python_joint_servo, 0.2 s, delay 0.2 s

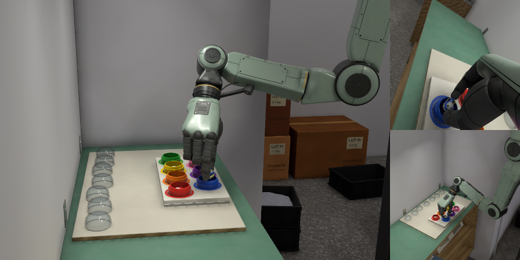R joints 29 3 99 37 -97 -77, 486 -80 65, 0 1 -100, 57 82 1, 12, tips 20 34 149, 21 78 150, 8 52 86, -13 49 76. Torso joints 796. Base. Camera 906 919 464, -35 -90 -27, -93 36 1
arm.servo_j([0.502, 0.054, 1.736, 0.653, -1.685, -1.351])
arm.gripper.move(0.012)
arm.move_thumb(0.020, 0.034, 0.149)
arm.move_index(0.021, 0.078, 0.150)
arm.move_middle(0.008, 0.052, 0.086)
arm.move_ring(-0.013, 0.049, 0.076)
torso.move(0.796)
base.move(0.000, 0.000, 0.000)

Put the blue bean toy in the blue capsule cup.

arm.servo_j([0.506, 0.054, 1.723, 0.646, -1.675, -1.366])
arm.gripper.move(0.000)
arm.move_thumb(0.020, 0.038, 0.148)
arm.move_index(0.021, 0.075, 0.149)
